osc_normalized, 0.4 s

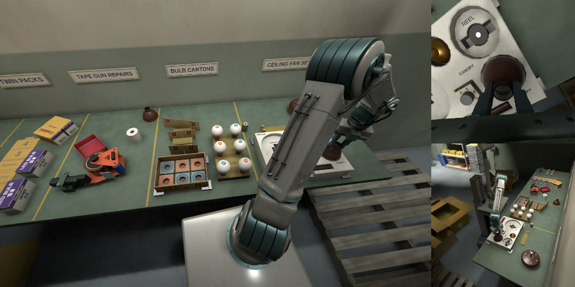R 303 -460 120, 1 1 -100, -54 -84 -1, 31. Base. Camera -3 133 669, 60 -13 -79, -22 -98 0

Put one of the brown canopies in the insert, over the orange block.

[0.001, 0.001, -0.105, 0.000, 0.000, 0.000, 0.48, 0.000, 0.000, 0.000]
